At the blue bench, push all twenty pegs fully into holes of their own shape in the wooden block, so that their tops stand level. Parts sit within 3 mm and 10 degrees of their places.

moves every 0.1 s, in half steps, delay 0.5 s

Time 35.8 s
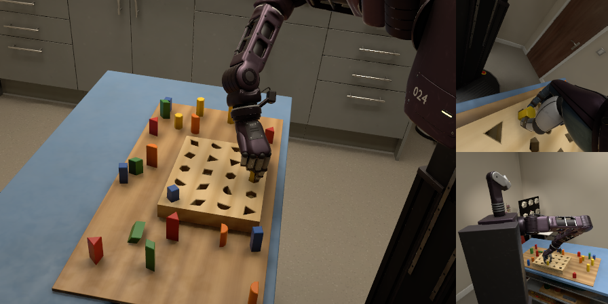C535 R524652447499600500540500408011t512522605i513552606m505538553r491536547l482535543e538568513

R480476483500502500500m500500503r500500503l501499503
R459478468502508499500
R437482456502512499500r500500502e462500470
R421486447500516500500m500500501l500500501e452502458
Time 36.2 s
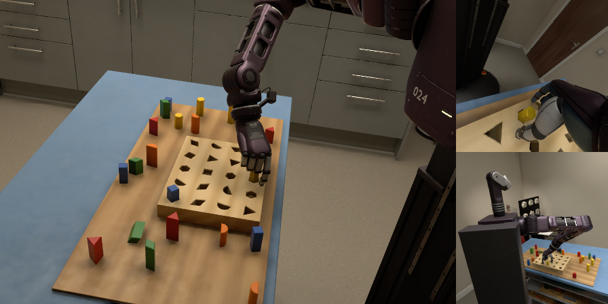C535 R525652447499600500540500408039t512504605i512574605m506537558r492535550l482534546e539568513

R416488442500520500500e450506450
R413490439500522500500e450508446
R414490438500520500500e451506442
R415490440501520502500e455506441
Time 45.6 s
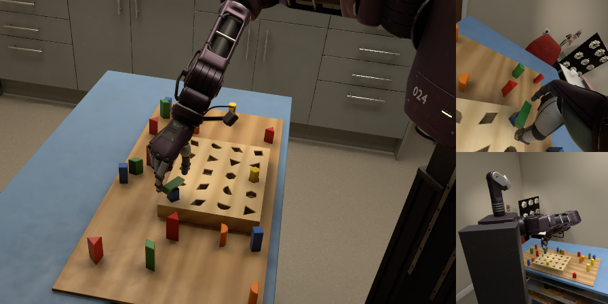C535 R481643427500600502439501421040t513503604i513575605m506536562r491535554l482533549e520563495

hold
R507488502502494501500t500507500i500493500
R511480507507486504500t500512500i500488500
R515484508518470511500t500511500i500489500
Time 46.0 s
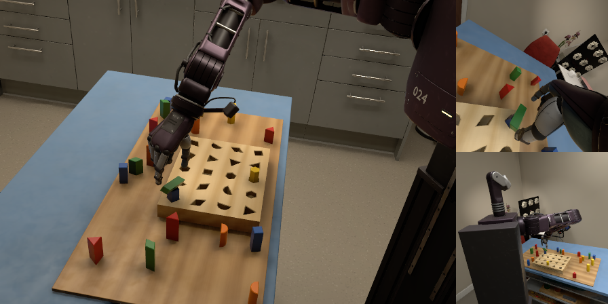C535 R481639427500600502439501421040t513503604i513575605m505536562r491534555l482533550e521561496

R517494507529452519500t500509500i500495500
R516500506532442524500t500501500i500496500e494490495
R514502506531442526500t500502500
R516502506526442530500i500497500
R517502507522442533500t500507499i500492499m500500499r500500498l501500499
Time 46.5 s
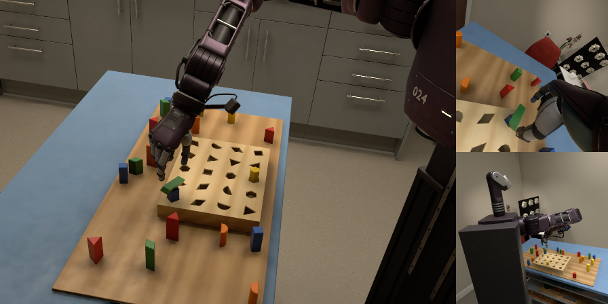C535 R482637427499600504443502418031t513509605i513568606m505536562r491534556l482533550e522560497

R517504509519442536500t500502500i500497500m499500500r501500500l501500500
R516506510517442537500i500502500
R516508512513442538500m500500501r500500501l500500501
R516510512507442538500e537532539
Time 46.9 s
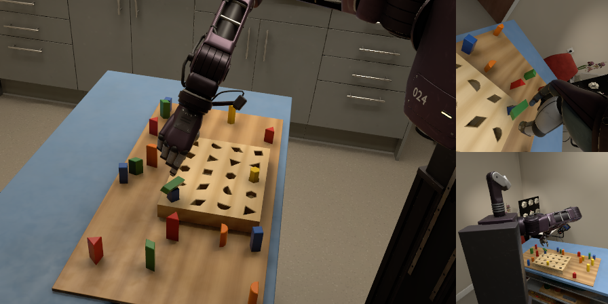C535 R484637430478595520475515404021t513516605i513561606m506536562r491534556l482533550e521557496

R514512512503442539500
R512512513500442540500
R510512512493440540500
R507514510491442538500
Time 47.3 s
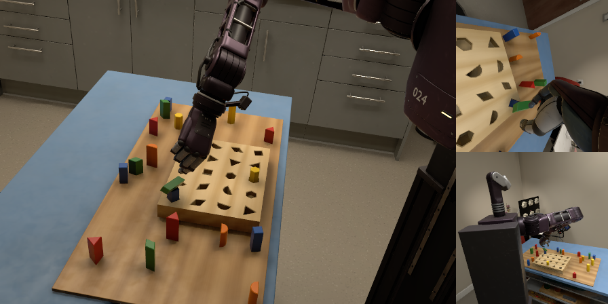C535 R486637432447583517511527404015t513519604i513558605m505536562r492534555l482533549e523558499

R507516510486442538500
R505518511483442534500
R503520511479442534500
R501520510478444530500
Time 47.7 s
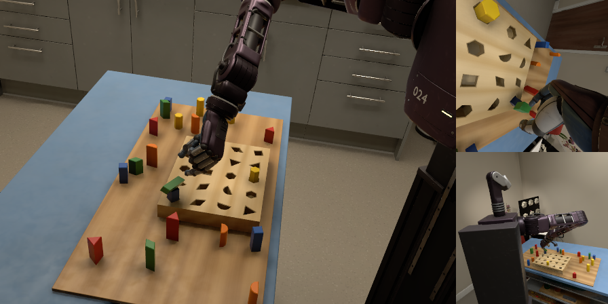C535 R488639434423564492540538417017t513519605i513560605m505536563r492534556l482533550e530563506

R501524504483462520500
R500524500492482509500
R501516498
R501506498
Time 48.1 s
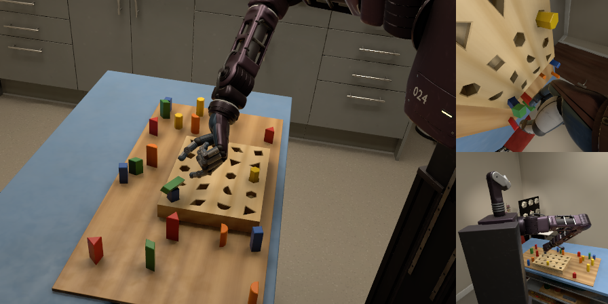C535 R489641435421539453561545435017t513519605i513560605m505536563r492534556l482533550e535567511

hold
hold
R494500493
R488500487500498500500
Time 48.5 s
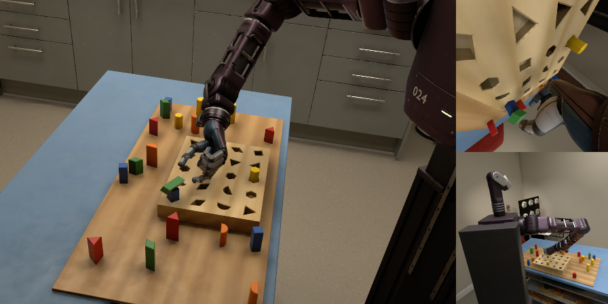C535 R489646436433521429571548448017t513519605i513560605m505536563r492534556l482533550e535574509

R485502484
R484504482
R484504482
R487504483
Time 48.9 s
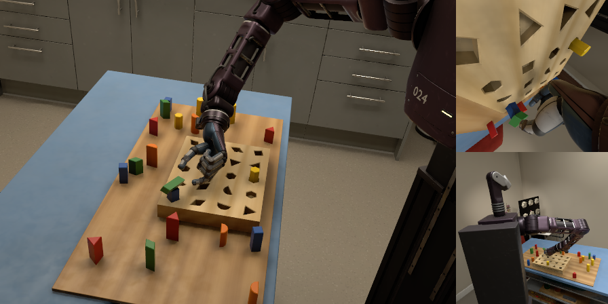C535 R490647436433521429571548448017t513519605i513560605m505536563r492534556l482533550e535574508

R492502488
hold
hold
hold
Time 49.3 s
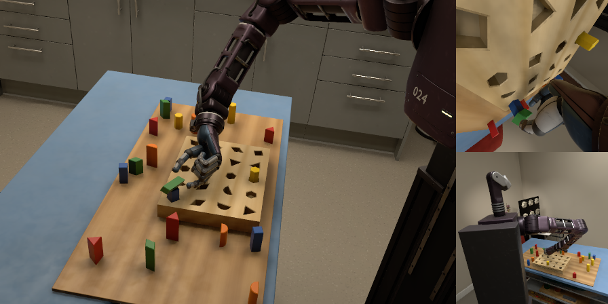C535 R486647433434521428571548449017t513519605i513560605m505536563r492534556l482533550e532575506

Rt500506500i500495500
R502500499
Rt500506500i500495500
Rt500505500i500495500
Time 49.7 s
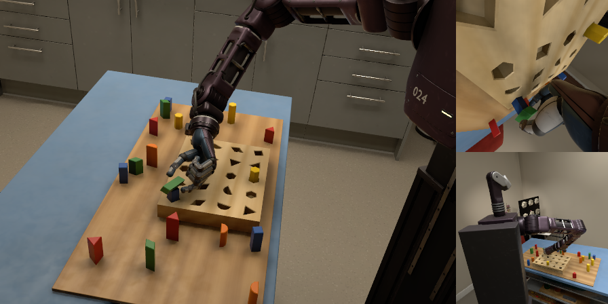C535 R484648431434521428571548449017t513519605i513560605m505536563r492534556l482533550e530577504

Rt500504500i500495500
Rt500505500i500495500
Rt500502499i500497499
R502498499t501506498i501493498m500500499r500500499l500500499
R501492498t501511496i502489496m500500497r500500497l501500498
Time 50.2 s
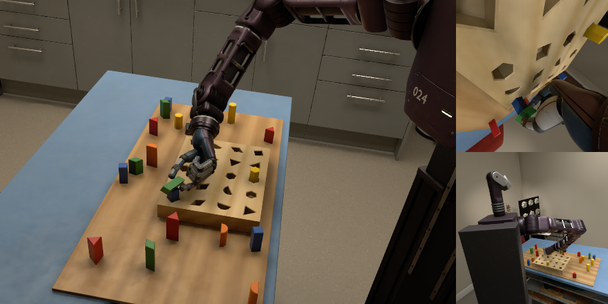C535 R484648431434521428571548449009t513524605i513556605m505536563r492534556l482533550e530577504

R501488498t501513496i502488496
R501484498m500500497l501500498
R502488499m500500497r500500498l500500498
R502502499r500500498l500500498
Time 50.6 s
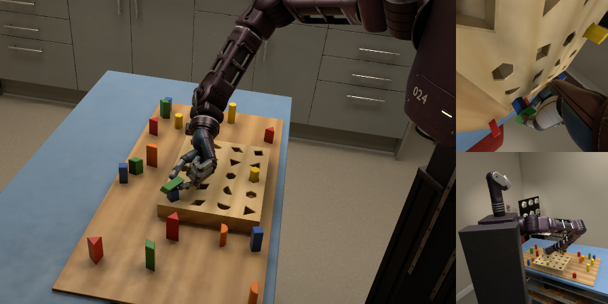C535 R484648431434521428571548449005t513526605i513552606m505536563r492534556l482533550e530577504

R501516498m500500497r500500498l500500498
R501516498
Rm500500497r500500498l500501498
hold
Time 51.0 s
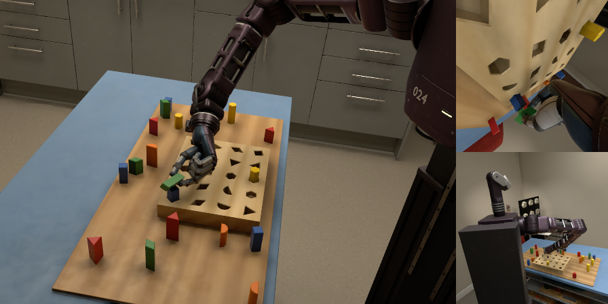C535 R484646431434521428571548449004t513528604i513552605m505536559r492534553l483533547e531575504

hold
Rm500501498r500501498l500501499
hold
R501492498
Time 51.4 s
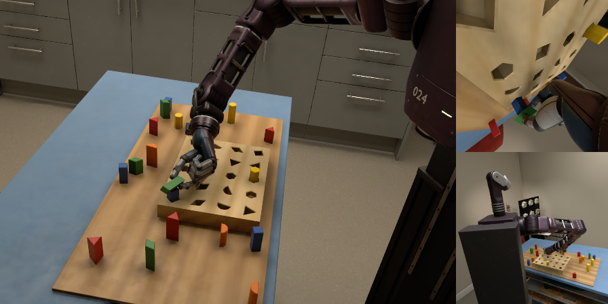C535 R484648431434521428571548449004t513528604i513552605m505537556r492534551l482533545e530577504

R501486498
R502484499
R502484501r500501499l500501499
R503480511503508497500
R504476522508520491500
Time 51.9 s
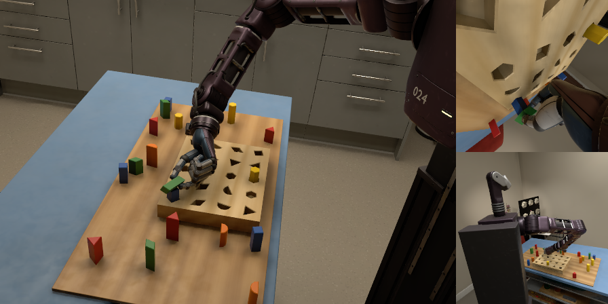C535 R484648431434521428571548449005t513528604i513552605m505538553r492535548l482535543e531577504

R506480527516540483500
R509486529522558475500
R508490527520566471500
R508490527517570468500
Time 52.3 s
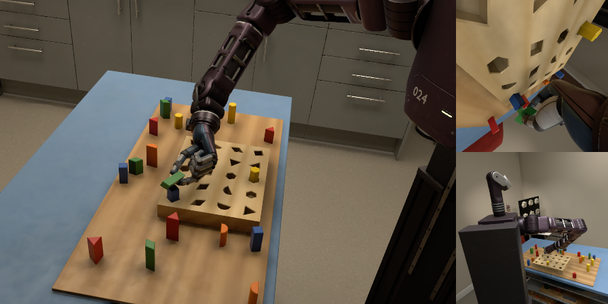C535 R485645431433522429571548448005t513528604i513552605m506538553r492535547l482535543e531575505

R506494525512568465500e499476502
R502496527509570462500e496484499
R502498529505568461500
R502496527501568462500
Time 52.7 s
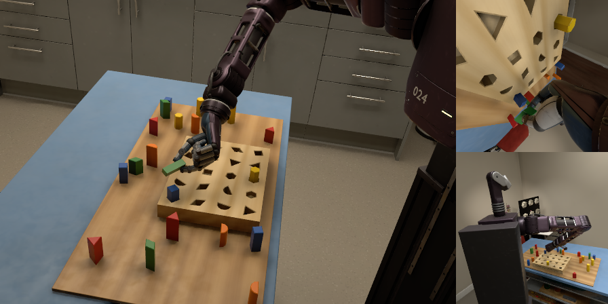C535 R485642437421536451561546436005t513528604i513552605m506538553r492536547l482536542e536568510

R500494527497568463500
R499496530493568462500
R497496532487570464500
R497498532482568468500
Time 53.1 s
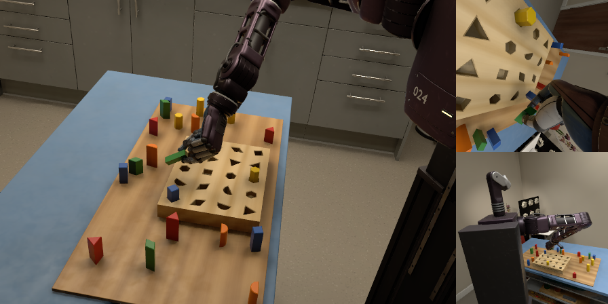C535 R486641446422562501531540414005t513528604i513552605m506538553r492536547l482536542e536564511

R499498532479568471500
R498498536475570472500
R498498536472568475500
R499498538471566480500
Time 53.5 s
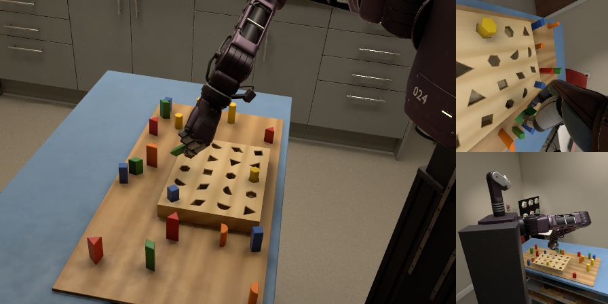C535 R487641453451581531495533406005t513528604i513552605m506538553r492536547l482536542e535562511

R501500539468568483500
R501500539465568488500t502512496r499501500
R503500539464568492500
R504502541463568496500
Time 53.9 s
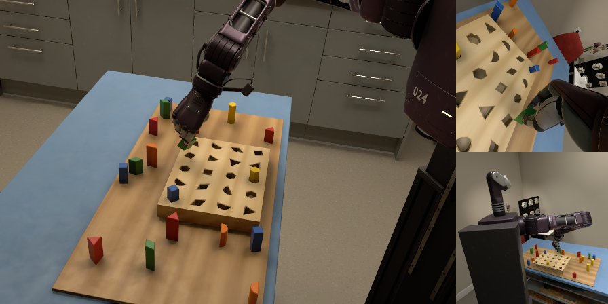C535 R487641461487594532454523414005t513528604i513552605m506538553r492536547l482536542e537562512

R506506542463568501500
R507508544466564504500
R509514535476544505500
R508520525488522502500
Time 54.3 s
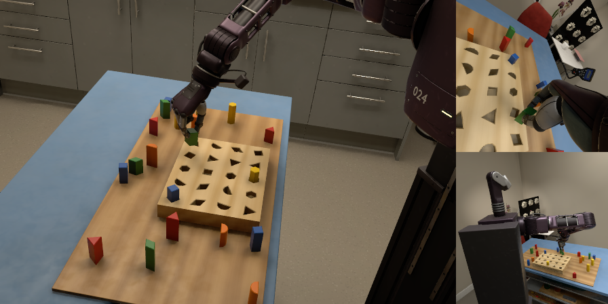C535 R488642467507599512424513437004t513528604i513552605m506538553r492536547l482536542e544562517

R502514514
hold
hold
hold
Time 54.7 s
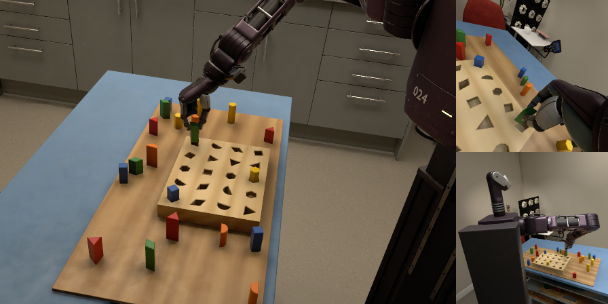C535 R489643477505598480402501482004t513528604i513552605m506538553r491536547l482536542e553561522

hold
R501500498
R501502498502500501500
R501504496506502507500
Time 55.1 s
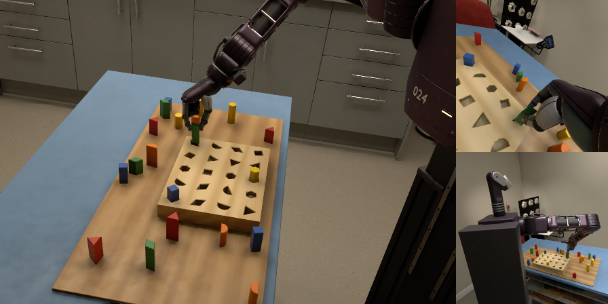C535 R489645479503597476401500487004t513528604i513552605m506538553r491536547l482536542e554561522

R501506496506502507500
R501510496
R499512498
R501512498
R501510498
R501510498
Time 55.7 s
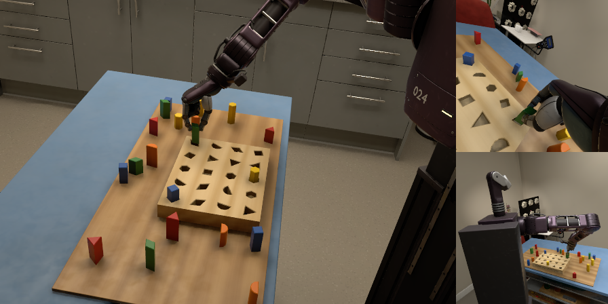C535 R489646479502598478401499488004t513528604i513552605m506538553r491536547l482536542e554561522

R499512498
R500512500
R501512498
R501510498
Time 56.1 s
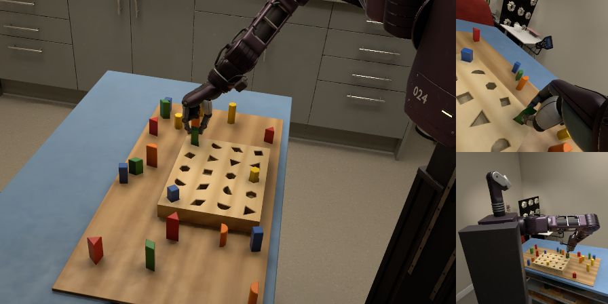C535 R489648479500598479401498488004t513528604i513552605m506538553r491536547l482536542e553562522

R501506498
hold
hold
R500504500502500499500t501509497i501491497
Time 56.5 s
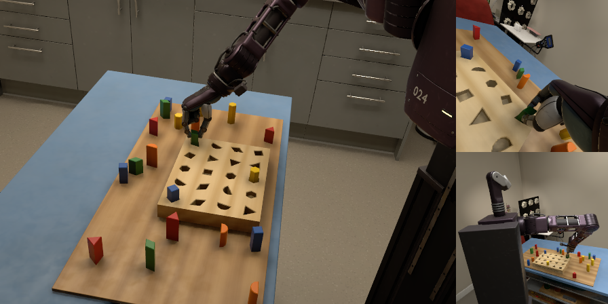C535 R489651479500598479401498488004t513528604i513552605m506538553r491536547l482536542e551563521

R500502500t500504499i500496499
R499498498t500499500i500501500
Rt500497500i500503500
Rt500495500i500505500
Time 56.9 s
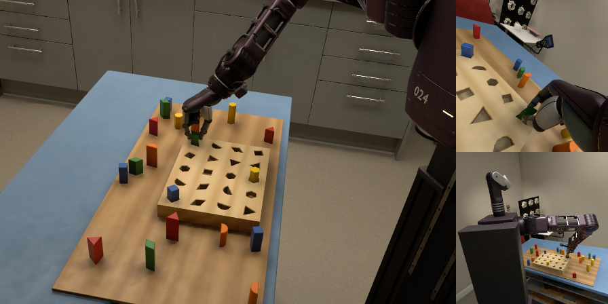C535 R489652479500598479401497488004t513528604i513551605m506538553r491536547l482536542e550563520

R501502498t500488500i500512500m500500502r500500502l500499501
R501500498t500490500i500509500m500498506r500498505l500498504
R500494500m500498506r500499503l501498505
R497484509m500499506r500499505l501499504
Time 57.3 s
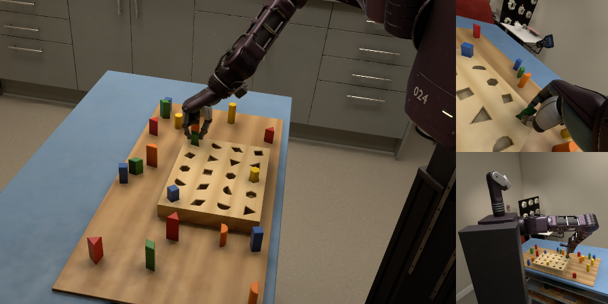C535 R489651479500598480401498488007t513526604i513553605m506538553r491536547l482536542e550563520

R491476519502498501500m500501504r500499504
R484478536506490500500m500501503l500500501
R478484553513484500500l500500501
R472488561515482502500r500500501l500500501
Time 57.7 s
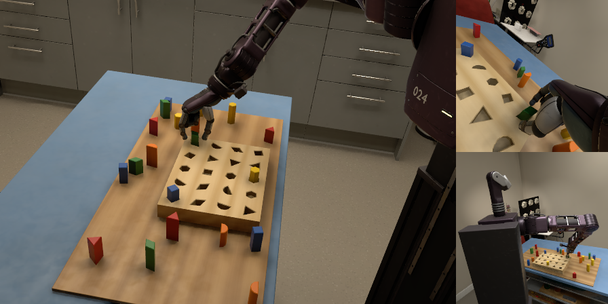C535 R489652479500598480401498488021t513516604i513563605m506536557r491535550l481534545e550563520

R470492561515480502500l500500501
R472494561515480502500l500500501
R474498560516480504500
R474506560514480504500
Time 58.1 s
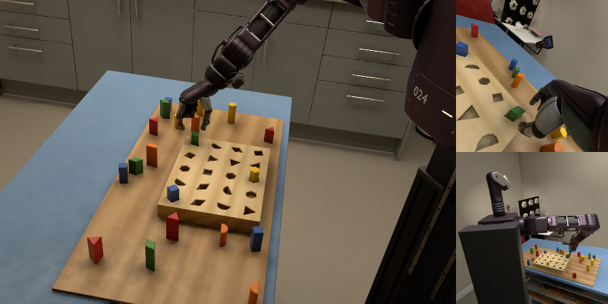C535 R487648485501599483401498484023t513514604i513564605m505536562r491534554l482533548e553562522

R478514551511484503500
R486520529507492502500
R493520512
hold
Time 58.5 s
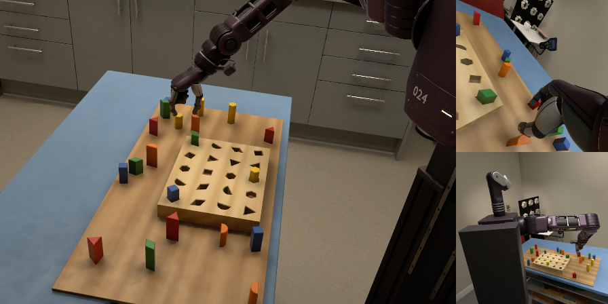C535 R481646499501600494404500471023t513514604i513564605m505537562r491534555l482533549e553561522

hold
hold
hold
hold
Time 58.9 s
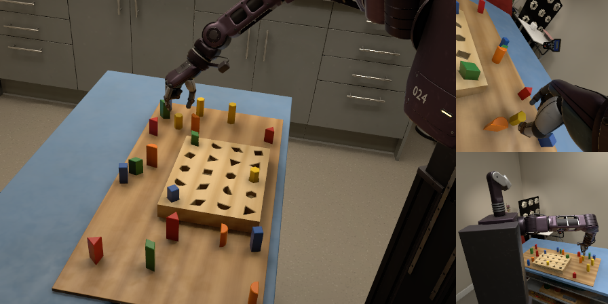C535 R477650508500600500407500462023t513514604i513564605m505537562r491534555l482533549e549563520

R501498496
R502498493
hold
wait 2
R501520498t500505500i500495500
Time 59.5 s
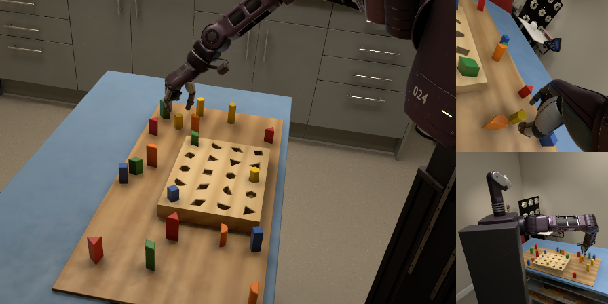C535 R477651509500600500407500462023t513514604i513564605m505537562r491534555l482533549e548564519

R499540498
R499536496i499495500
R501518496500502500500t499504500i499495500
R501504498i500495500
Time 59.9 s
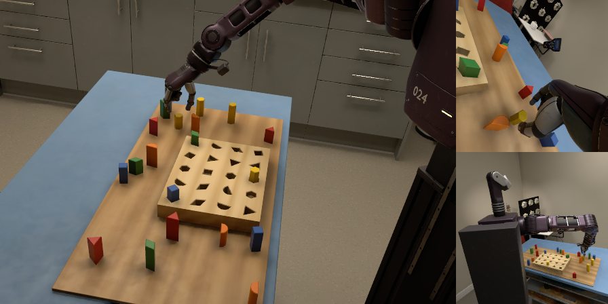C535 R477651508500600500407500462023t513514604i513564605m505537562r491534555l482533549e548564519

Rt500503500i501495500
R501498498t500504500i501494500
Rt500504500i500495500
Rt500504500i500498500
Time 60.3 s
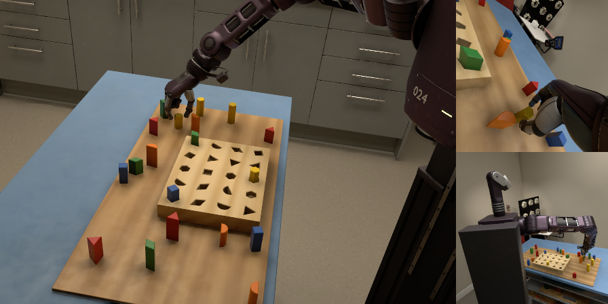C535 R476657508500600500407500462017t513519604i513559605m506537562r491534555l482533549e545567517

R501494498t500503499i500495498
R501478498500498500500t501507498i502491497m500500498r500500498l501500499
R501458496500496500500t501511497i502487496m500500497l501500498
R505434490500494500500i502489496r500500497
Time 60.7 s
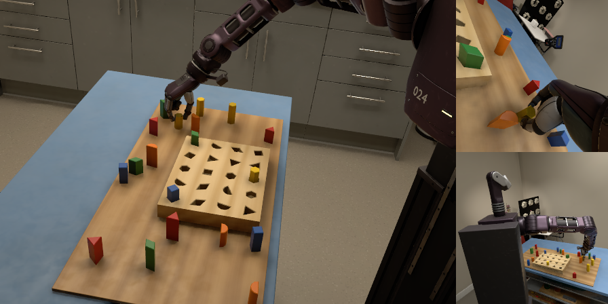C535 R477658508500600500407500463010t513522604i513553606m506537562r491534555l482533549e545567517

R513422479500490500500t501512497i501489496m500500497l501500498
R525426459502486499500r500500498l501500498
R540444438502482499500t501513497m500500497r500500498
R550466418500480500500r500500498l500500498
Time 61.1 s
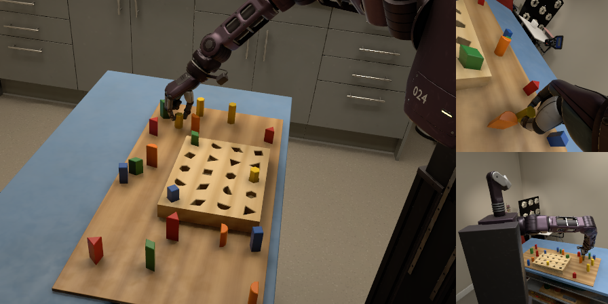C535 R477657508500600500407500463009t513523604i513552605m506537562r491534555l482533549e545566517

R555484406500480500500
R558494401499480498500m500500498r500500498l500500498
R560500402499480498500
R560500400498480499500
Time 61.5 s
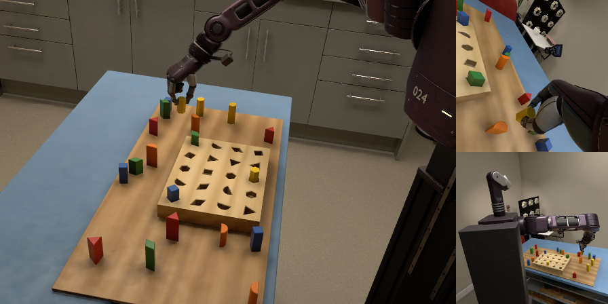C535 R479642505500600500410500456008t513523604i513550605m506537558r491534552l483533547e553561522

R558500403498480501500m500501498r500501499l500501499
R558502403500480500500
R558502403499480498500
R558502403499480498500
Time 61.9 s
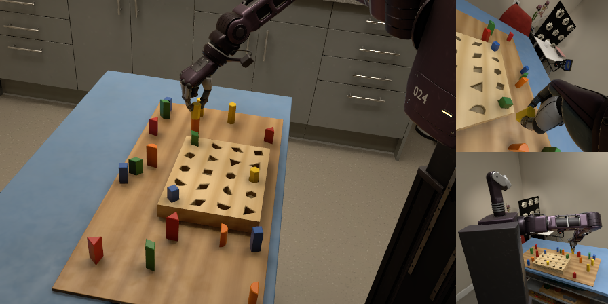C535 R488638489499600501416500446008t513524604i513551605m506537556r492534550l482533545e559558524

R560502402500480500500r500501499l500501500
R559504405500480500500
R556510408500480500500
R548524418498484499500
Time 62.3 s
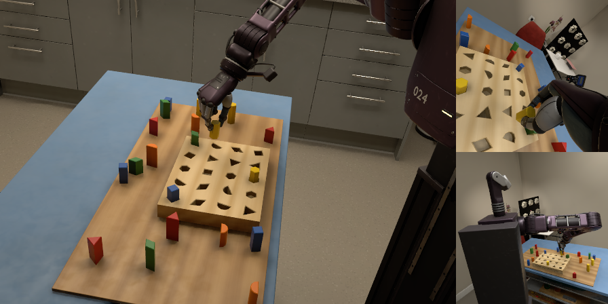C535 R502638467499600501426500433008t513524604i513551605m506538553r492534548l482534543e558558524

R537534437498488499500
R523536464
R510532484
R505520494500498500500
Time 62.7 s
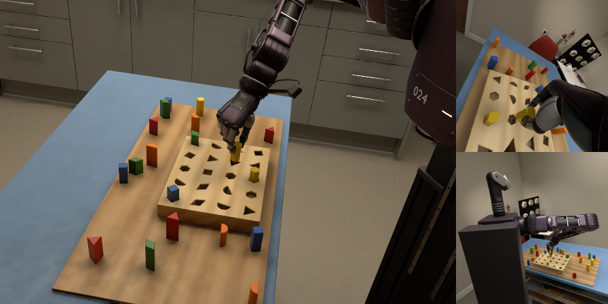C535 R514638448499600501436500423008t513524604i513551605m506538553r492535548l482535543e550562520

hold
hold
hold
hold
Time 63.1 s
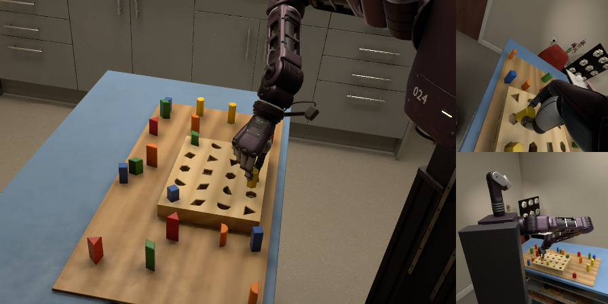C535 R522644435500600500443500418008t513524604i513551605m506538553r492535548l482535543e540570514

R500500500
hold
R500500500
R500500500
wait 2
R501500498
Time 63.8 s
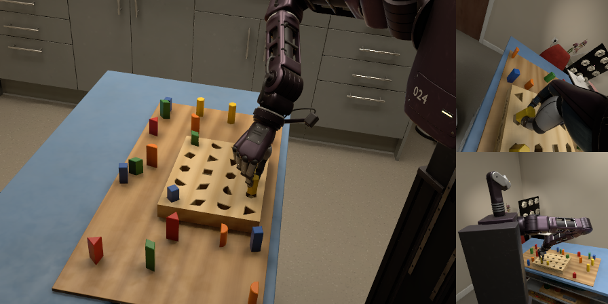C535 R522647434500600500444500417008t513524604i513551605m506538553r492535548l482535543e539571513

R501504498504500499500
R501508496505500496500
R499510496
R499510498
R502510499
R502512499
R501512498
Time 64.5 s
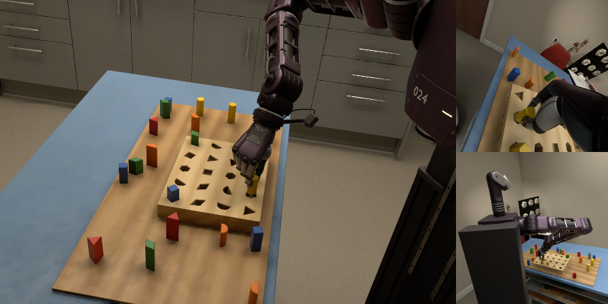C535 R522648434501600501444501417008t513524605i513551605m506538553r492535548l482535543e539571513

R501512498
R499510498e494500495
R499506498
hold
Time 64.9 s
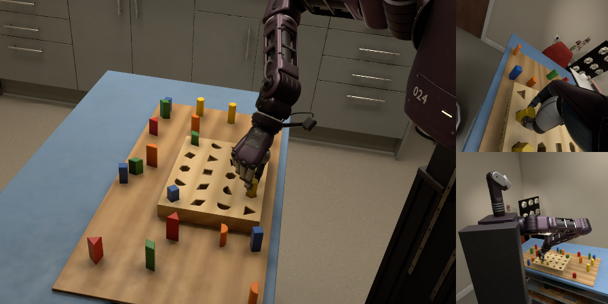C535 R522650434502600502444502417008t513524604i513551605m506538553r492535548l482535543e538572511

hold
Rt500507498i501493498
R500500500t500501500i500499500
R500498500t500498500i500502500
